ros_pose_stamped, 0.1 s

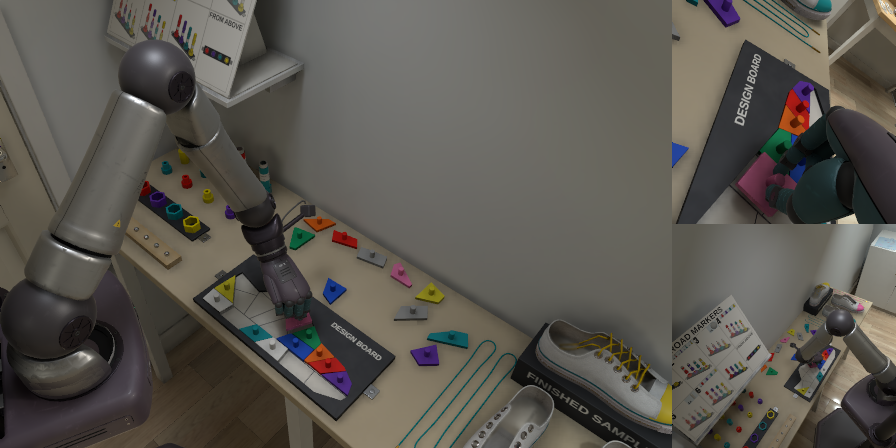R 441 82 44, 0 0 -100, 16 -99 0, 1, tips 15 34 124, 16 57 126, 6 45 64, -10 42 58, -22 41 52. Camera 208 -582 955, 31 65 -69, 90 -43 1
pose: {position: {x: 0.4411, y: 0.0819, z: 0.0443}, orientation: {x: -0.997, y: -0.078, z: 0.002, w: 0.001}}
gripper: {position: 0.0012}
thumb: {thumb_x: 0.0149, thumb_y: 0.0345, thumb_z: 0.1245}
index: {index_x: 0.0159, index_y: 0.0568, index_z: 0.1257}
middle: {middle_x: 0.0063, middle_y: 0.0447, middle_z: 0.0643}
ring: {ring_x: -0.0103, ring_y: 0.0418, ring_z: 0.0576}
little: {little_x: -0.0215, little_y: 0.0410, little_z: 0.0522}

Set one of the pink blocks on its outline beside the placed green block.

pose: {position: {x: 0.4410, y: 0.0808, z: 0.0411}, orientation: {x: -0.996, y: -0.086, z: 0.002, w: 0.000}}
gripper: {position: 0.0000}
thumb: {thumb_x: 0.0161, thumb_y: 0.0425, thumb_z: 0.1224}
index: {index_x: 0.0172, index_y: 0.0494, index_z: 0.1237}
middle: {middle_x: 0.0063, middle_y: 0.0446, middle_z: 0.0640}
ring: {ring_x: -0.0100, ring_y: 0.0416, ring_z: 0.0577}
little: {little_x: -0.0210, little_y: 0.0406, little_z: 0.0524}
